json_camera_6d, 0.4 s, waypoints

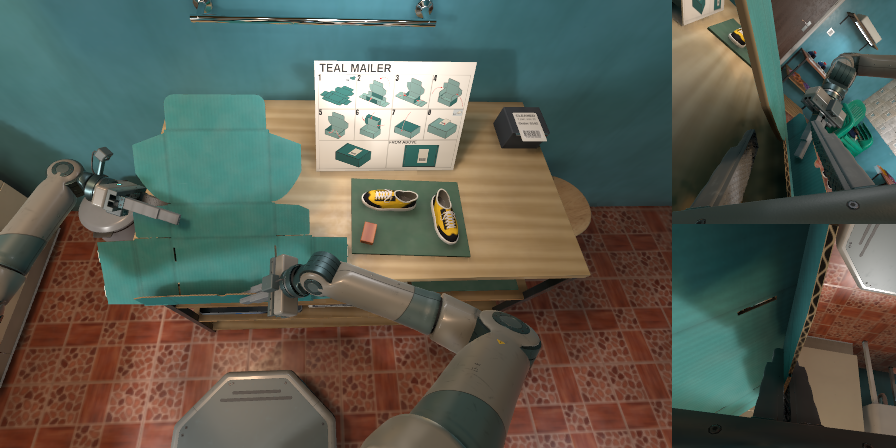R -218 181 819, -73 32 60, 4 90 -43, 2. L -371 -20 799, 94 33 11, 5 18 -98, 64. Base. Camera 830, 4 -45 -89
{"right": {"position": [-0.218, 0.181, 0.819], "rotation": [0.680, 0.290, 0.674, 0.040, 0.902, -0.429], "gripper": 0.002}, "left": {"position": [-0.371, -0.020, 0.799], "rotation": [0.343, -0.928, -0.147, 0.054, 0.176, -0.983], "gripper": 0.064}, "base": [0.000, 0.000, 0.000]}

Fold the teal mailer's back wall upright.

{"right": {"position": [-0.219, 0.179, 0.822], "rotation": [0.675, 0.287, 0.680, 0.039, 0.906, -0.421], "gripper": 0.000}, "left": {"position": [-0.370, -0.019, 0.799], "rotation": [0.341, -0.928, -0.147, 0.054, 0.176, -0.983], "gripper": 0.050}, "base": [0.000, 0.000, 0.000]}
